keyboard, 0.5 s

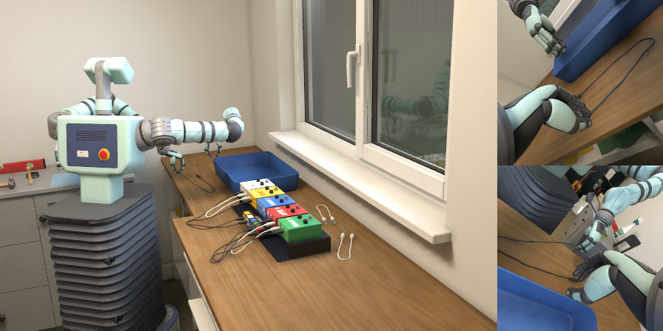R -201 679 2483, 0 100 0, -100 0 -1, 20, tips 13 23 104, 20 56 105, 5 56 105. L -377 744 2458, 1 100 0, -88 1 -48, 5, tips 13 -30 105, 20 -47 106, 7 -48 105. Base. Camera 804, -2 29 96, 100 5 0

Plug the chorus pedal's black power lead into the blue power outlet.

R> a71 f46 s1 q18 L> a16 r6 s13 x5
